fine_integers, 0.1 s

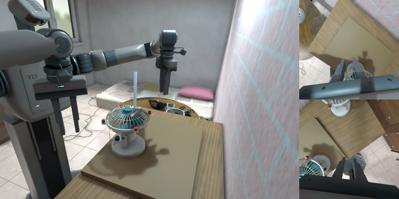R 448 -126 297, 0 0 -100, -57 -82 0, 30. L 536 353 293, 0 -1 -100, 83 -56 0, 30. Base. Camera 889 -386 611, -46 78 -41, 85 52 3
44755,-12630,29668,-29984,9369,42,2974,53642,35268,29269,27712,14644,-81,2976,0,0,0

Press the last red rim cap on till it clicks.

44777,-12659,29645,-29982,9372,72,2974,54429,37127,29541,27752,14672,26,2976,-14,-8,-1
